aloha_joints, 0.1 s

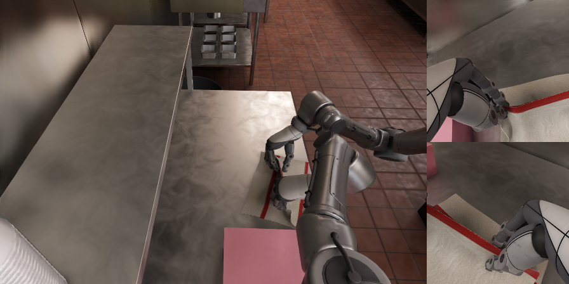R joints -10 39 16 137 54 -89 28, 424 -399 44, -9 31 -95, 100 -1 -10, 7, tips 16 35 137, 24 55 135, 7 61 137, -11 57 131. L joints 93 3 -81 96 -131 86 -61, 437 -248 88, 1 -21 -98, -100 0 -1, 0, tips 18 -48 133, 26 -60 137, 6 -54 135, -11 -52 131. Torso joints 750. Camera 616 230 787, 3 -71 -71, -100 -4 0
[1.626, 0.052, -1.422, 1.672, -2.291, 1.507, -1.068, 0.00, 0.018, -0.048, 0.133, 0.026, -0.060, 0.137, 0.006, -0.054, 0.135, -0.011, -0.052, 0.131, -0.179, 0.675, 0.280, 2.399, 0.945, -1.557, 0.482, 0.07, 0.016, 0.035, 0.137, 0.024, 0.055, 0.135, 0.007, 0.061, 0.137, -0.011, 0.057, 0.131, 0.750]

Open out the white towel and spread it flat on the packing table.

[1.627, 0.052, -1.422, 1.672, -2.291, 1.508, -1.068, 0.00, 0.024, -0.087, 0.108, 0.019, -0.030, 0.121, 0.005, -0.040, 0.127, -0.011, -0.053, 0.132, -0.198, 0.680, 0.305, 2.393, 0.937, -1.542, 0.464, 0.07, 0.016, 0.035, 0.137, 0.024, 0.056, 0.135, 0.007, 0.061, 0.137, -0.011, 0.057, 0.131, 0.750]
